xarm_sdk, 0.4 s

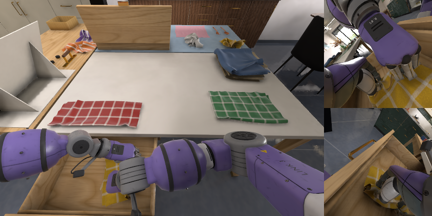R 257 128 702, 10 -21 -97, 0 98 -21, 1, tips 16 42 122, 21 57 125, 4 57 124, -13 53 121. L 349 129 704, 10 -10 -99, 0 100 -10, 1, tips 16 -42 122, 21 -57 125, 4 -58 125, -13 -54 122. Base. Head 0 50. Camera 180 0 1251, 64 0 -77, 0 -100 0
right.set_servo_cartesian([256.6, 127.8, 702.3, -167.8, 5.8, -178.8])
right.set_gripper_position(6)
right.move_thumb(15.7, 41.6, 122.3)
right.move_index(21.1, 57.3, 125.2)
right.move_middle(3.9, 57.2, 124.5)
right.move_ring(-12.9, 53.2, 121.4)
left.set_servo_cartesian([349.2, 129.2, 704.0, -174.4, 5.6, -179.4])
left.set_gripper_position(8)
left.move_thumb(16.2, -41.6, 122.1)
left.move_index(21.0, -57.0, 124.9)
left.move_middle(4.3, -58.0, 125.0)
left.move_ring(-12.5, -53.8, 121.8)
base.move(0.0, 0.0, 0.0)
head.move(-0.1, 50.0)

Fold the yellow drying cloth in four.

right.set_servo_cartesian([256.6, 100.8, 692.3, -165.1, 5.7, -178.6])
right.set_gripper_position(0)
right.move_thumb(16.4, 53.0, 117.9)
right.move_index(20.4, 46.7, 121.3)
right.move_middle(4.1, 53.2, 122.7)
right.move_ring(-12.8, 53.2, 122.1)
left.set_servo_cartesian([349.3, 101.6, 694.1, -173.4, 5.7, -179.4])
left.set_gripper_position(0)
left.move_thumb(16.2, -46.9, 120.0)
left.move_index(20.4, -51.7, 123.0)
left.move_middle(4.4, -55.5, 124.0)
left.move_ring(-12.5, -53.7, 121.8)
head.move(0.0, 49.8)
